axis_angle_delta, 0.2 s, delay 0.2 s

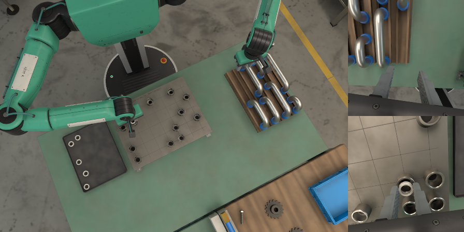R 482 -87 969, -1 -1 -100, 14 -99 1, 24. L 435 442 1077, 0 0 -100, 0 -100 0, 42. Base. Camera 784 20 2081, -23 7 -97, 32 95 -1

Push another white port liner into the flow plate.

right position: 0.0 0.0 -0.6; gripper: 1.8
base: 0.0 0.0 0.0
